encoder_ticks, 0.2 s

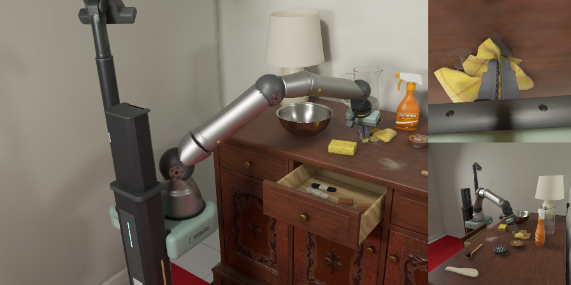R joints 45 49 25 61 -7 51 -31, 688 -350 179, 42 2 -91, -5 100 -1, 3. Torso joints 411. Base. Camera -859 -1003 896, 67 62 -41, 66 -75 -6
2562,2606,2336,2748,1972,2626,1692,3,411,0,0,2048

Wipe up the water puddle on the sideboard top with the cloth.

2556,2576,2335,2805,1975,2598,1709,5,411,0,0,2048
